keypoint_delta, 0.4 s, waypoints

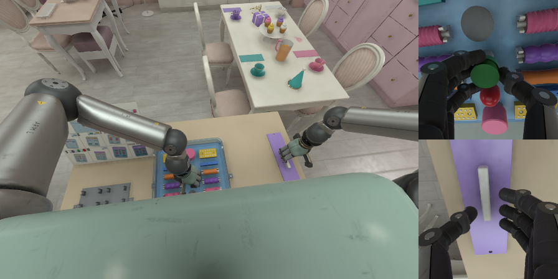R 399 716 283, -1 100 0, -99 -1 -16, 28, tips 0 -24 145, 23 22 146, 0 22 146, -23 22 147. L -87 689 156, 5 100 -2, -100 5 8, 27, tips 0 20 144, 23 -12 144, 0 -25 147, -23 -12 144. Base. Camera 779, 0 88 47, 100 0 0

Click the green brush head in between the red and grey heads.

R501501500496499499505499501t500500500i500500500m500500500r500500500 L499509500518499499486501502t500478491i500507497m500523493r500507497 B500500500
